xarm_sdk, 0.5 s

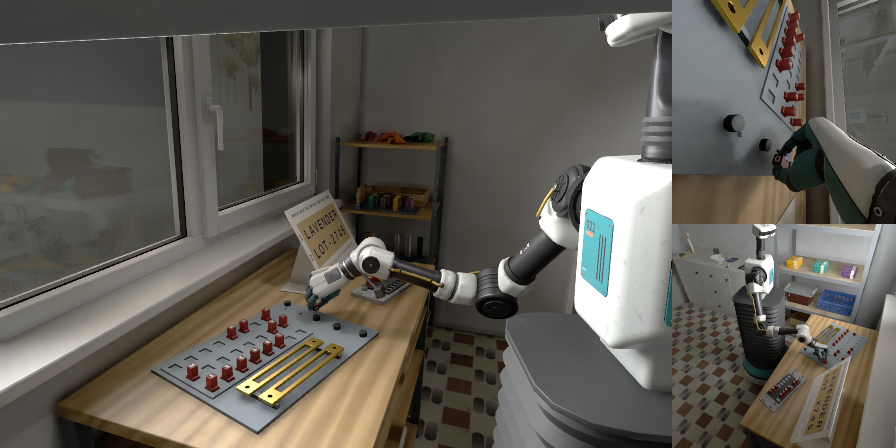R 576 -437 39, 40 -45 -80, 76 65 1, 4, tips 15 33 125, 16 61 126, 6 44 68, -9 40 61, -21 40 55. Base. Camera 378 619 544, 13 -96 -25, -99 -14 2
arm.set_servo_cartesian([576.3, -437.2, 39.5, 179.1, 36.8, 129.8])
arm.set_gripper_position(36)
arm.move_thumb(15.1, 33.3, 124.5)
arm.move_index(16.0, 60.7, 125.9)
arm.move_middle(6.2, 44.0, 68.5)
arm.move_ring(-9.5, 40.3, 61.3)
arm.move_little(-21.1, 40.1, 55.2)
base.move(0.0, 0.0, 0.0)

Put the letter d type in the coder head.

arm.set_servo_cartesian([572.2, -441.6, 85.0, 172.4, 24.6, 116.1])
arm.set_gripper_position(0)
arm.move_thumb(15.3, 37.9, 123.5)
arm.move_index(16.5, 56.4, 124.8)
arm.move_middle(6.1, 43.9, 68.3)
arm.move_ring(-9.5, 40.1, 61.9)
arm.move_little(-20.9, 40.1, 55.2)
base.move(0.2, 0.2, 0.0)
